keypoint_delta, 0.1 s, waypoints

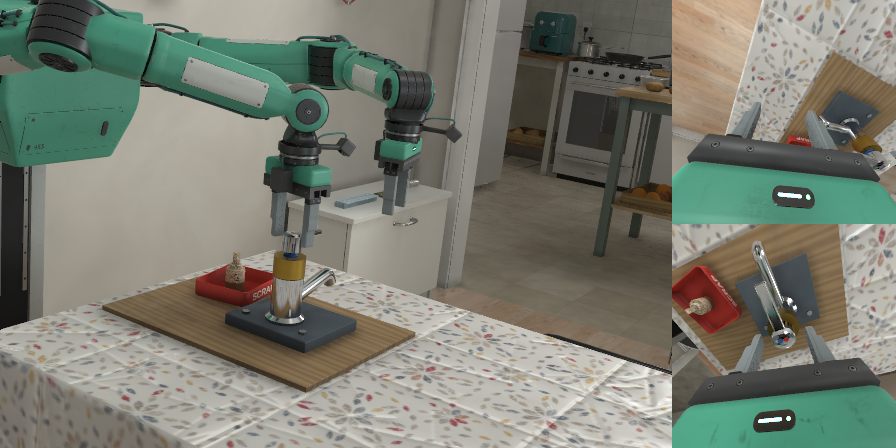R -30 417 1453, 0 100 0, 71 0 -71, 62. L 146 394 1638, 0 100 0, -35 0 -94, 66. Base. Camera 595, 3 26 97, 100 -10 0

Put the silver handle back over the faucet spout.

R497464498500500499501500501 L501500500499499499498499500 B500500500
